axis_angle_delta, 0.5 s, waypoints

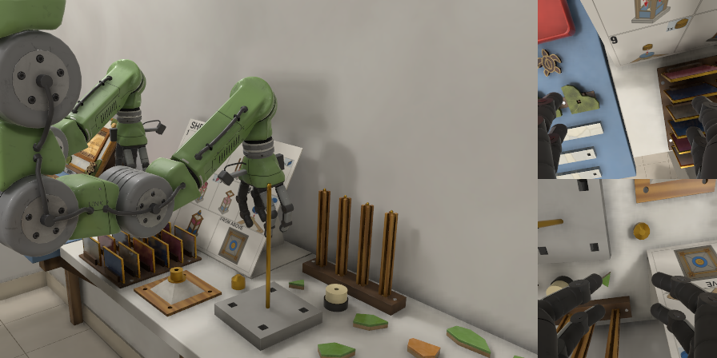R 518 -20 140, 12 2 -99, -13 99 0, 50, tips 18 -33 147, 18 33 147, -18 33 147, -18 -33 147. L 361 402 136, 0 0 -100, 0 -100 0, 126, tips 18 74 147, 18 -74 147, -18 -74 147, -18 74 147. Base. Camera 34 -927 561, 45 84 -30, 88 -47 1

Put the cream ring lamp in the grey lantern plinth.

right position: 8.3 -9.4 -2.5; rotation: 0.16 -0.72 0.67 14.1; gripper: 5.0; index: 0.0 0.0 0.0; middle: 0.0 0.0 0.0; ring: 0.0 0.0 0.0
left position: -0.1 -0.1 0.1; rotation: 0.71 -0.64 0.28 0.1
base: 0.0 0.0 0.0
